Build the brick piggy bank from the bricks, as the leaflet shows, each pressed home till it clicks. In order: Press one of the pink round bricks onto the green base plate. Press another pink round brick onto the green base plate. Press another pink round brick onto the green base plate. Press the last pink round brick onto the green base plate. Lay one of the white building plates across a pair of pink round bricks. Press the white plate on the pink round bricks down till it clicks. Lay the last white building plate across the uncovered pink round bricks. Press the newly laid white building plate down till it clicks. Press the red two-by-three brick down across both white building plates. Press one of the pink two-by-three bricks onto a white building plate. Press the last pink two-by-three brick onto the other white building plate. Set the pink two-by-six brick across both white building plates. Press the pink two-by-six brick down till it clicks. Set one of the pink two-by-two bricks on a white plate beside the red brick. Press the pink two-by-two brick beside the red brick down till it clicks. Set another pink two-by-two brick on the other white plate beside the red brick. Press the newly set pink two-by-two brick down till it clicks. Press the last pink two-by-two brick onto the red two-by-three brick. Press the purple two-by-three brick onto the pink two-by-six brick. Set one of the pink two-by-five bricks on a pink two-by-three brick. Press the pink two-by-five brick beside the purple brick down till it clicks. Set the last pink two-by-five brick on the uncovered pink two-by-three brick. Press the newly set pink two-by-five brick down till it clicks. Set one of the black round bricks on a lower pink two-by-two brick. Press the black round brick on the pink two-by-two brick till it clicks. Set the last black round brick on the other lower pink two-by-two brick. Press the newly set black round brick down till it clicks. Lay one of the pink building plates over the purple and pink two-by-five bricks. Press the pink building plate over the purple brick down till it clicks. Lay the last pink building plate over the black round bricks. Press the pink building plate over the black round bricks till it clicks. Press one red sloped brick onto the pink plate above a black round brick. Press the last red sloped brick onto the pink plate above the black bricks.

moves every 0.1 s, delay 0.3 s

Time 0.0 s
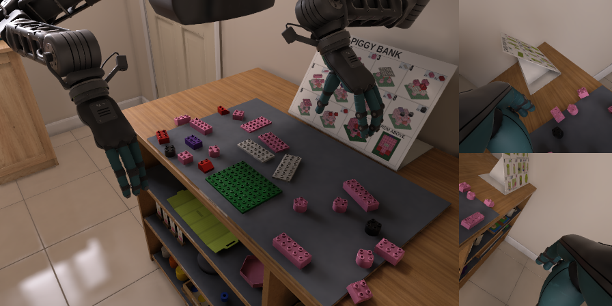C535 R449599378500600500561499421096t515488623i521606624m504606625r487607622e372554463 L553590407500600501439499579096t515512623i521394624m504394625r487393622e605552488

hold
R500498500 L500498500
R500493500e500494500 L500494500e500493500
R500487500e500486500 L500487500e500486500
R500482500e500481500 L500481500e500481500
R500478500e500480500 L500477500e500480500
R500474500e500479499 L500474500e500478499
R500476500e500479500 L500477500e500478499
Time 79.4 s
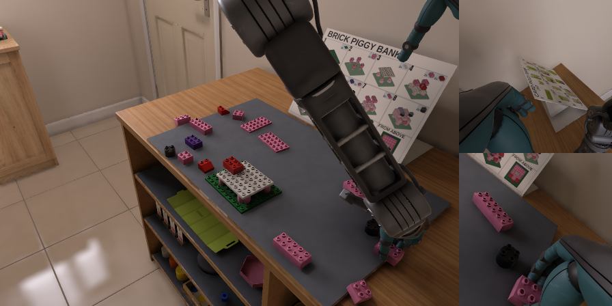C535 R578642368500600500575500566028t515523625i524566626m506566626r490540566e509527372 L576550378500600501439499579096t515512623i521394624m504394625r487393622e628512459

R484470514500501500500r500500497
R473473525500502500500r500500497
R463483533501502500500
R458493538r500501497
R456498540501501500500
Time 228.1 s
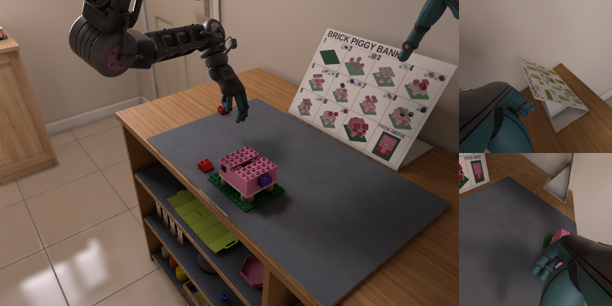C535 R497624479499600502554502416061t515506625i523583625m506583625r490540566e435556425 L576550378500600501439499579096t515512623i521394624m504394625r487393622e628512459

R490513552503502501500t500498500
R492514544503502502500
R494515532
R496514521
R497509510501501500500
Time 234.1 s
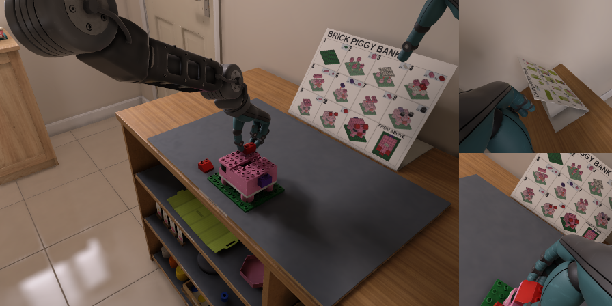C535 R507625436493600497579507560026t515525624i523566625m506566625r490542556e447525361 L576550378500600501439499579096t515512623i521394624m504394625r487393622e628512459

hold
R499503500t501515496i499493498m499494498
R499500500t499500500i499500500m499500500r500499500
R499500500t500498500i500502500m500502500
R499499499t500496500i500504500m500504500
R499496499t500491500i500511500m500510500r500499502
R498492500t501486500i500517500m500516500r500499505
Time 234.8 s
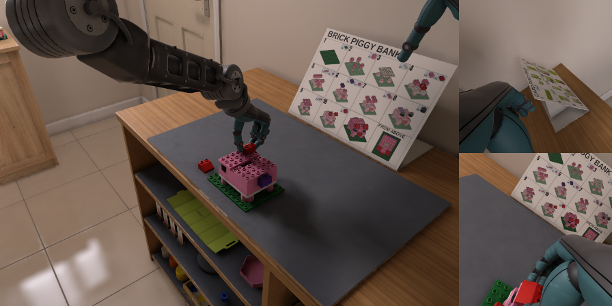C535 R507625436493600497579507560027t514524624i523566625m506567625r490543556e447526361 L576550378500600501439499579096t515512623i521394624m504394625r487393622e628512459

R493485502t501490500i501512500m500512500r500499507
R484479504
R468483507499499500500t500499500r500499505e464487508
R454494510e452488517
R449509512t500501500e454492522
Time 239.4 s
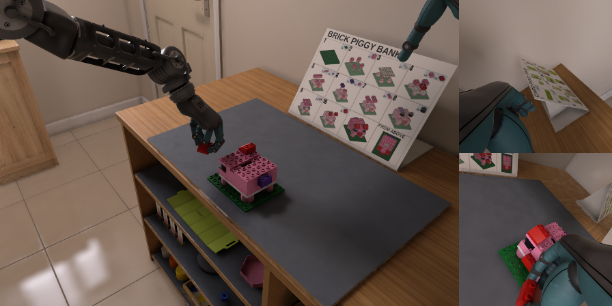C535 R480626440493600505583509445026t515525624i524565626m506566625r490542556e409528396 L576550378500600501439499579096t515512623i521394624m504394625r487393622e628512459

R506492493500530500500
R507494492499530500500
R508496491499530501500
R508498491500530501500
R508500490500530500500e510515518
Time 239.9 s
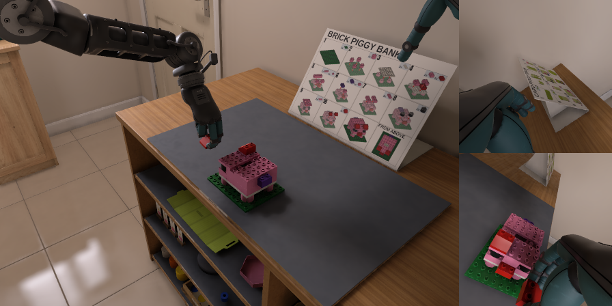C535 R483621437497600508540509409026t515525624i524565626m506566625r490542556e410534406 L576550378500600501439499579096t515512623i521394624m504394625r487393622e628512459

R508500490500530500500e511515518
R509500490500530501500e512515520
R509500491500530501500
R509500491500530500500
R508501491500530500500
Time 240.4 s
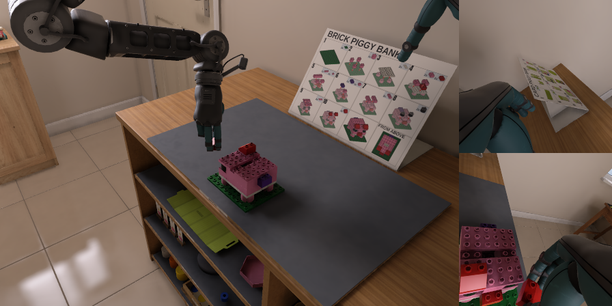C535 R488620432501600509483509402026t515525624i524565626m506566625r490542556e414541417 L576550378500600501439499579096t515512623i521394624m504394625r487393622e628512459

R508501491500529501500
R508504492499527501500e514508538
R506507494499524500500e513505545
R502505498500514500500e508502529
R500501498
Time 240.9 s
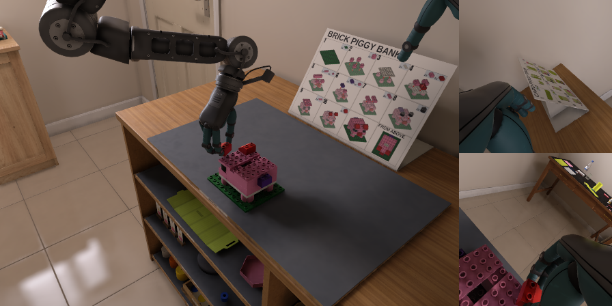C535 R493620427506600507433509426026t515525624i524565626m506566625r490542556e422547432 L576550378500600501439499579096t515512623i521394624m504394625r487393622e628512459

hold
R500500500500500500500
R500500501499501500500
R501501500495503500500e505500512
R502502499493505501500e508500521
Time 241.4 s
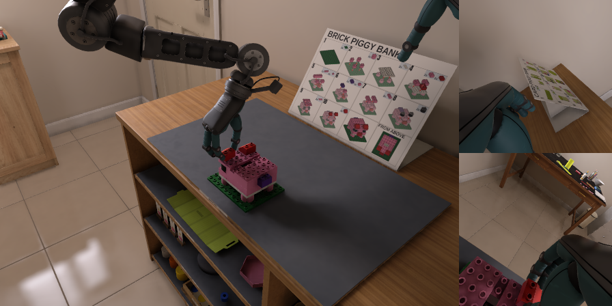C535 R494622426507600506421509439026t515525624i524565626m506566625r490542556e423548440 L576550378500600501439499579096t515512623i521394624m504394625r487393622e628512459

R501503500495504501500e507499519
Re503498512
R500501500
hold
hold
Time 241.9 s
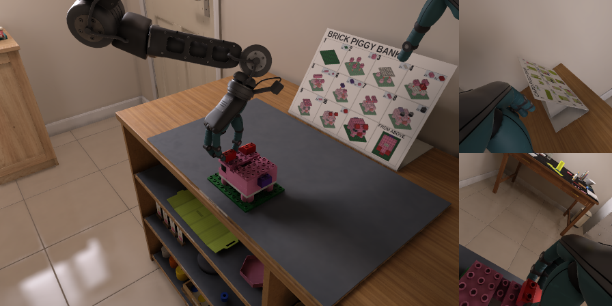C535 R494623425506600498418504443026t515525624i524565626m506566625r490542556e426548447 L576550378500600501439499579096t515512623i521394624m504394625r487393622e628512459

hold
R500500500500499500500e500499504
R500501501501499500500e500498508
Re501497509
R500501500e501497509
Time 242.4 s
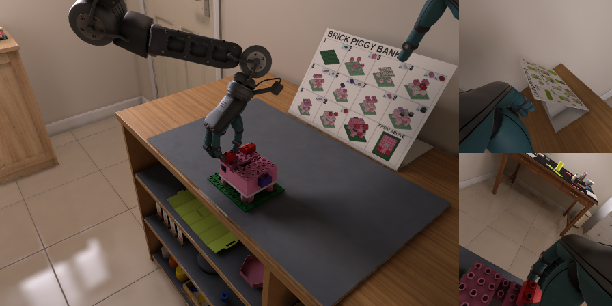C535 R494623425506600498418504443026t515525624i524565626m506566625r490542556e426547448 L576550378500600501439499579096t515512623i521394624m504394625r487393622e628512459

R500502499t505528491r500501500
R500503500
R500505501
R500506500
R500507500
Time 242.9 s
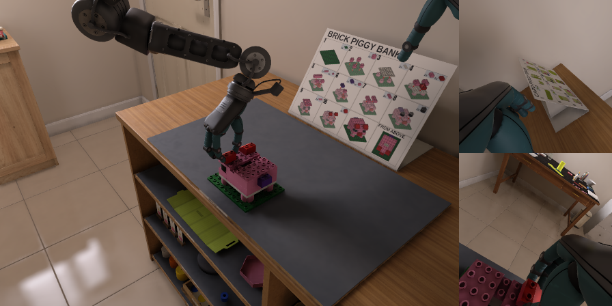C535 R494624425506600499418504443026t515525624i524565626m506566625r490543556e427547451 L576550378500600501439499579096t515512623i521394624m504394625r487393622e628512459

R500507501
hold
hold
R500506500
hold
hold
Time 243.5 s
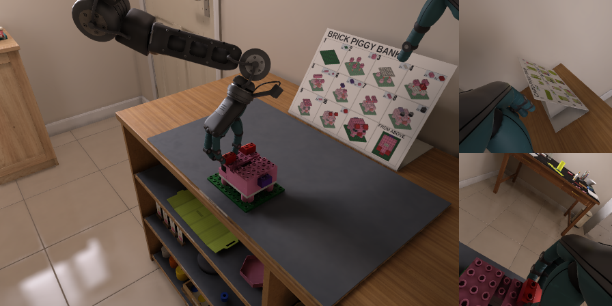C535 R494625425506600499418504443026t515525624i524565626m506566624r490543556e427547452 L576550378500600501439499579096t515512623i521394624m504394625r487393622e628512459

R500503500t503515496i499491497m500494498
R499500500t501500500i500499500m500499500
R499500500t500498500i500502500m500502500
R500499500t500497500i500504500m500504500
R500496500t500492500i500513500m500511500r500499502
R500492501t500479499i500523499m500522500r500498506
R502486505t500484500i500519500m500518501r500497507e500495511
R505481512t500491500r500498506e503493521
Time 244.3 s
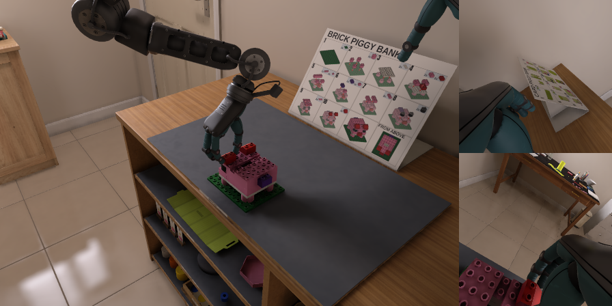C535 R494624425506600499418504443037t515519624i524571626m506571625r490543556e427546452 L576550378500600501439499579096t515512623i521394624m504394625r487393622e628512459

R511478524t500499500r500500504e506493523
R515477535r500500503
R519477544
R520478548
R518482544
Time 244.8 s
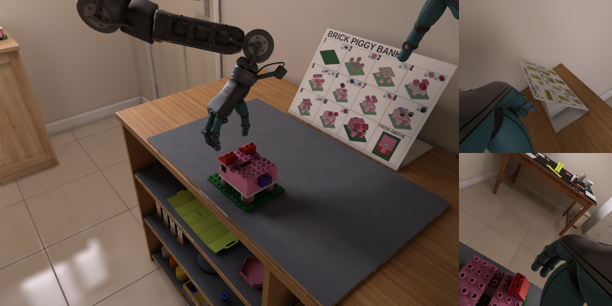C535 R497615433506600499418505443070t515504624i524590626m506589626r490540564e428544459 L576550378500600501439499579096t515512623i521394624m504394625r487393622e628512459

R514487534e512498514
R508494518
R503499505
R500500500
hold
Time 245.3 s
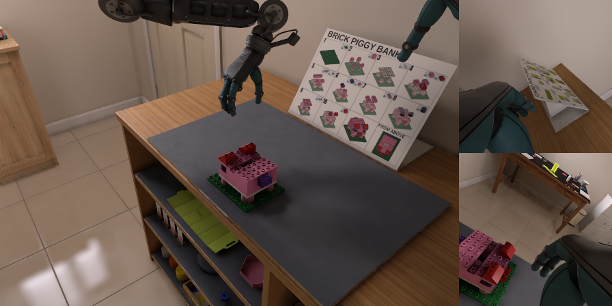C535 R506605455506600499418504442070t515504624i524590626m506589626r490540566e435541471 L576550378500600501439499579096t515512623i521394624m504394625r487393622e628512459

hold
hold
hold
hold
hold
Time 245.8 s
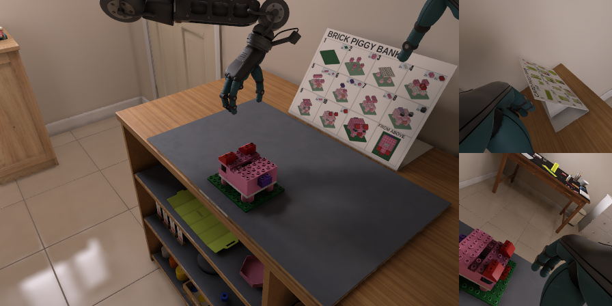C535 R506605455506600499418504442070t515504624i524590626m506589626r490540566e435541471 L576550378500600501439499579096t515512623i521394624m504394625r487393622e628512459

hold
hold
hold
